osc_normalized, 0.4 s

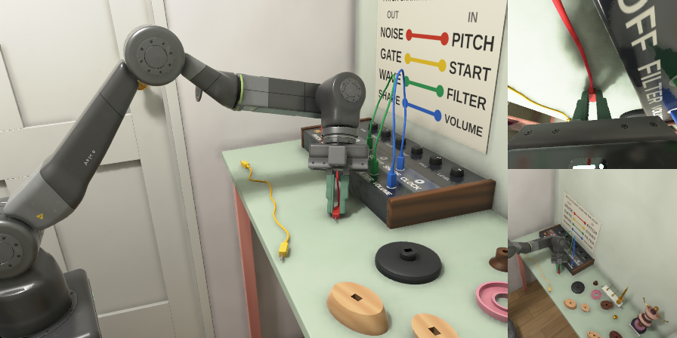R 633 -239 16, -33 -36 -87, 74 -67 0, 12. Base. Camera 199 -816 401, 39 84 -38, 89 -45 -8

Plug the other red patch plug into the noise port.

[-0.014, 0.024, 0.105, 0.042, -0.078, -0.014, 1.00, 0.000, 0.000, 0.000]
